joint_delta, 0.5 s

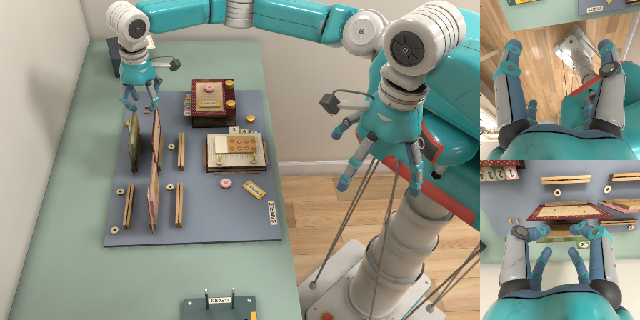R joints 38 81 -23 76 84 -101 -4, 435 -595 181, 0 2 -100, 100 9 0, 43, tips 0 -29 123, 28 0 123, 0 28 123, -29 0 123. L joints 117 25 -64 83 -64 103 -1, 352 -36 397, 0 0 -100, 0 -100 0, 126, tips 0 73 123, 73 0 123, 0 -73 123, -73 0 123. Torso joints 444. Base. Camera 802 143 883, -45 -48 -75, -75 66 3

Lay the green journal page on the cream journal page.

R557468471395458494410501t500500500i501500500m500500500r499500499 B500500500
